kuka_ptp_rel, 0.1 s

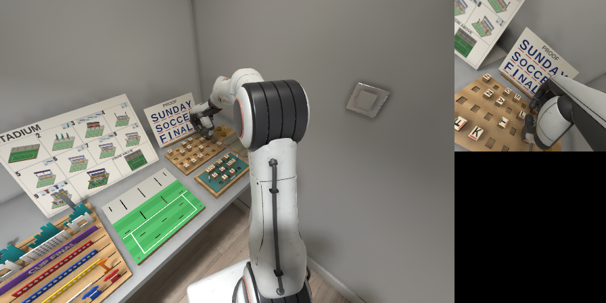R joints 12 23 94 24 43 -70, 721 -43 52, -1 0 -100, 92 40 -1, 5, tips 24 47 154, 26 85 157, 9 62 105, -14 57 94, -30 56 85. Torso joints 370. Camera 18 125 637, 66 -27 -70, -38 -92 0

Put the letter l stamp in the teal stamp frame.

PTP_REL {A1 -0.23, A2 0.14, A3 0.70, A4 0.83, A5 -0.94, A6 -0.30}
GRIP(4.5)
